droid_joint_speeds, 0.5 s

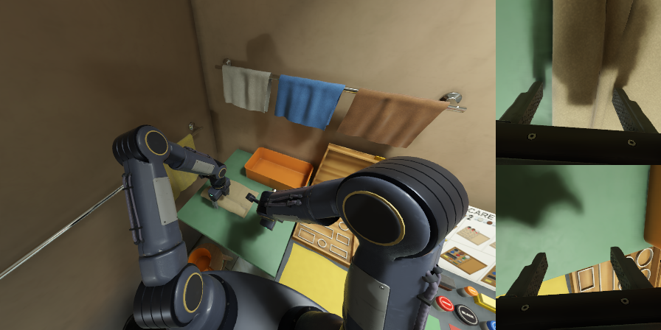R joints -54 42 -14 117 -49 32 9, 394 4 107, 36 -9 -93, 89 -24 37, 76. L joints 15 43 6 101 -39 40 -84, 469 269 19, 0 0 -100, 96 -26 0, 84. Torso joints 579. Base. Head 15 45. Camera 52 22 735, 68 18 -71, 26 -97 0

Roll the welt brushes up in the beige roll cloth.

[0.00, 0.00, 0.00, 0.00, 0.00, 0.00, 0.00, 0.31, -0.01, 0.00, -0.01, 0.01, -0.01, -0.03, 0.02, 0.27, 0.000, 0.000, 0.000, 0.000, 0.00, 0.00]
